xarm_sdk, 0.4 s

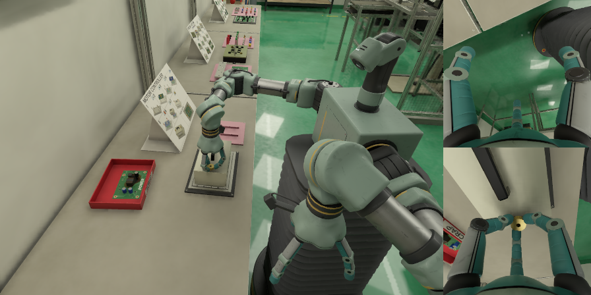R 482 -114 109, 1 0 -100, -50 87 0, 20, tips 0 -15 145, 16 11 145, -17 9 146. L 299 397 311, 0 0 -100, 0 -100 0, 142, tips 0 82 147, 71 -41 147, -71 -41 147. Base. Camera 492 703 823, -5 -79 -61, -100 5 1
right.set_servo_cartesian([481.9, -113.6, 108.9, -179.7, 0.6, -149.9])
right.set_gripper_position(118)
right.move_thumb(0.0, -15.5, 145.3)
right.move_index(15.8, 10.6, 145.4)
right.move_middle(-17.2, 8.5, 145.6)
left.set_servo_cartesian([299.3, 396.6, 310.9, 179.9, 0.1, 0.0])
left.set_gripper_position(850)
left.move_thumb(0.0, 82.0, 146.6)
left.move_index(71.1, -41.0, 146.5)
left.move_middle(-71.1, -41.1, 146.5)
base.move(0.0, 0.0, 0.0)

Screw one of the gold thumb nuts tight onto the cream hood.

right.set_servo_cartesian([478.8, -113.0, 107.7, -180.0, 0.0, -200.4])
right.set_gripper_position(29)
right.move_thumb(1.0, 3.3, 135.0)
right.move_index(-13.0, -2.9, 126.3)
right.move_middle(12.5, 0.0, 128.0)
left.set_servo_cartesian([298.9, 396.9, 310.8, 179.9, 0.1, 0.0])
base.move(0.0, 0.2, 0.0)
